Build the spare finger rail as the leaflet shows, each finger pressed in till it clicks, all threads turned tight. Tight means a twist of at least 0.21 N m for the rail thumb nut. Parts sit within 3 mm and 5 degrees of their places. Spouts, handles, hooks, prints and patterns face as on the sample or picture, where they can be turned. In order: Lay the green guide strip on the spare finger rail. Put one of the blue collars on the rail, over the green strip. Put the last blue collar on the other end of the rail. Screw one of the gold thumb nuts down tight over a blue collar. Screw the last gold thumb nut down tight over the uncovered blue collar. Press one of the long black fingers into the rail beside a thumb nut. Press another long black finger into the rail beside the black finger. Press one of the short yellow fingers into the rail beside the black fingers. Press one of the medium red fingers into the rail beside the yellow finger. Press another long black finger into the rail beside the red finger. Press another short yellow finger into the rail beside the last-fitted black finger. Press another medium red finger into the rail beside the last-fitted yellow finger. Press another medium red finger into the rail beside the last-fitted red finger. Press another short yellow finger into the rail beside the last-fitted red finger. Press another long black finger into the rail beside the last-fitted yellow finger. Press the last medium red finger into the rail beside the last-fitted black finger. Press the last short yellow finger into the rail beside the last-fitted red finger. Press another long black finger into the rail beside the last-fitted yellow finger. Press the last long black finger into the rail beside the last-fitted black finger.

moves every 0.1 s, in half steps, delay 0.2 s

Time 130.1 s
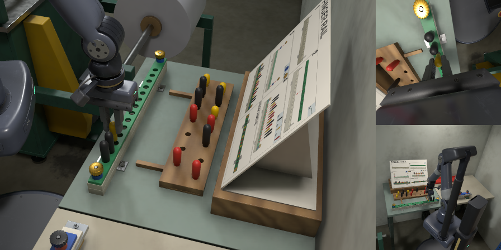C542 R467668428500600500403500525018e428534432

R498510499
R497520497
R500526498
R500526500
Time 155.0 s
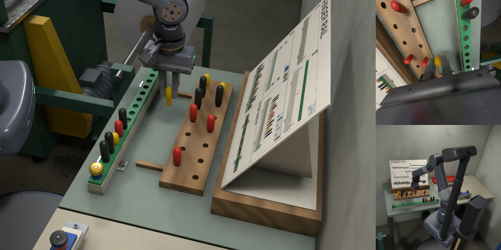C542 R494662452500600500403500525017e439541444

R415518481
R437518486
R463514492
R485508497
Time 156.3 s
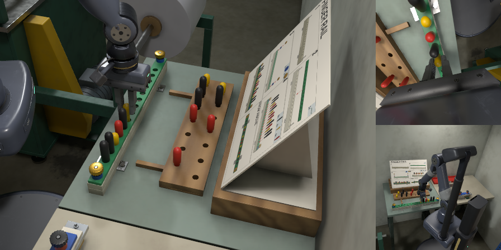C542 R472672448500600499403500525018e434538443

R498530499
R498530499
R498526499
hold
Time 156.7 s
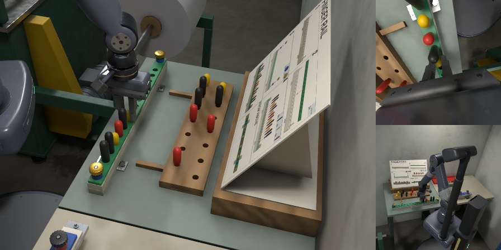C542 R472676448500600500403500525018e438540443

R498520499
R498512499
R498504499
R498498499
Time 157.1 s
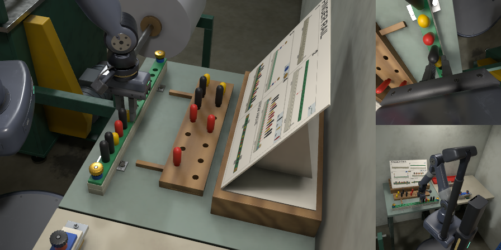C542 R472677448500600500403500525018e439540443

R498496499
hold
hold
R498496499500500500515
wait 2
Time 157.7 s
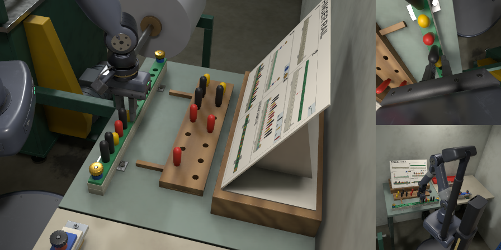C542 R472677448500600500403500525018e438540443

hold
R500492500
R500476500
R500452498
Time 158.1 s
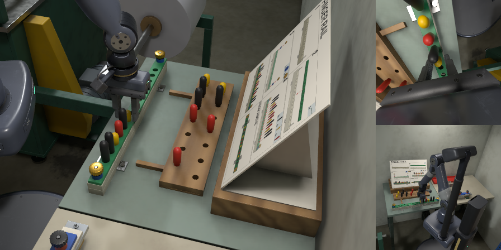C542 R471676448500600500403500525033e438540443

R500428498
R516432482
R545458457
R563488438
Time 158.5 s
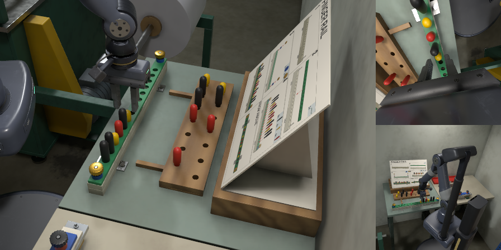C542 R471669448500600500403500525033e429535442

R570504432
R572508430
R572508430
R570510430
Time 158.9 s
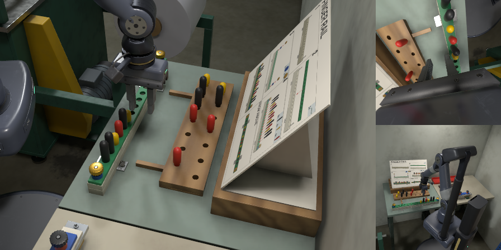C542 R484661436500600500403500525033e432536436

R565516435
R550522451
R525528476
R506524492
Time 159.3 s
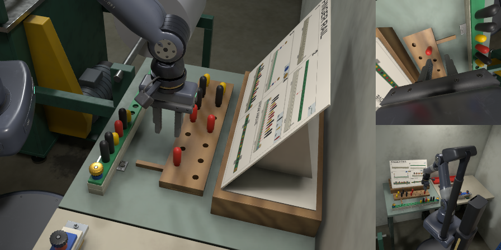C542 R499664420500600500403500525033e442543428

hold
hold
hold
R498500500
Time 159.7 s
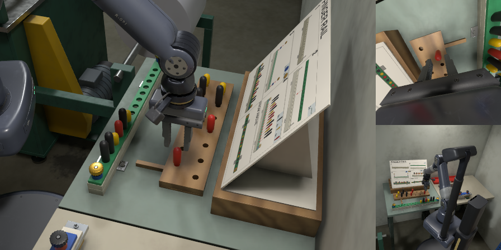C542 R502669417500600500403500525033e447547426

hold
R500508500
R500518500
R498528500
R498536500
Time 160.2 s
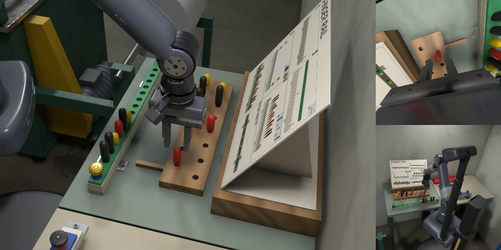C542 R502669417500600500403500525033e447547426

R500532498
R500522498
hold
R498502500
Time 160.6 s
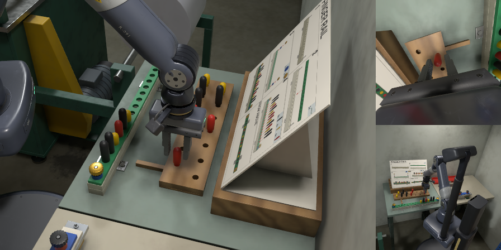C542 R503676417500600500403500525033e451551425

R498498500500500500476
hold
hold
hold
